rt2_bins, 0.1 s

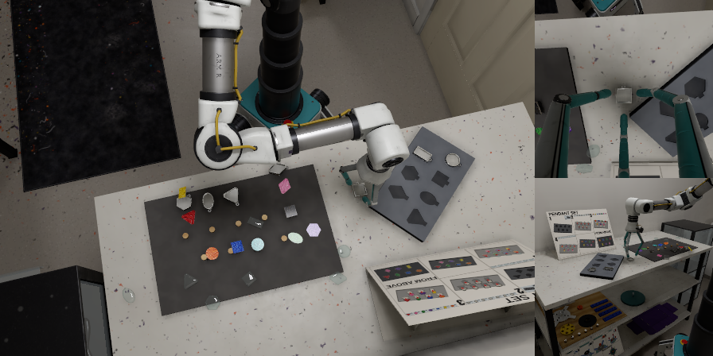R 493 -221 43, 0 0 -100, 93 38 0, 55, tips 0 -34 200, 29 17 200, -30 17 199. Base. Camera 544 -661 1242, -21 22 -95, 74 67 -1

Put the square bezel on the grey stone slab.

0 128 128 128 128 128 128 175 128 128 128 128 128 128 128 128 128 128 128 128
